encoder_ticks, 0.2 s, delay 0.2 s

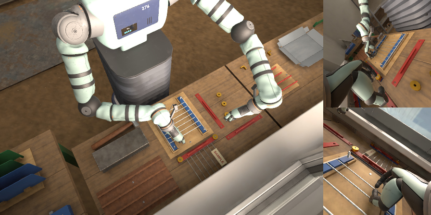R joints 36 23 -52 91 29 -71 88, 490 -28 10, 0 25 -97, 100 2 0, 1, tips 15 29 90, 15 47 92, 6 38 52. L joints 63 40 -53 51 135 -93 -63, 558 204 97, 0 0 -100, 21 98 0, 19, tips 14 -17 91, 14 -61 92, 5 -36 62. Torso joints 251. Base. Camera 709 -263 1001, -37 22 -90, 52 85 0
2455,2310,1460,3082,2379,1244,3046,1,15,29,90,15,47,92,6,38,52,2761,2501,1440,2623,3579,994,1331,19,14,-17,91,14,-61,92,5,-36,62,251,0,0,2048

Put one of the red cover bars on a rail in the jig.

2456,2311,1462,3089,2383,1236,3047,5,15,27,90,15,52,92,6,37,61,2761,2501,1440,2623,3579,994,1331,19,14,-16,91,14,-61,92,5,-36,62,251,0,0,2048
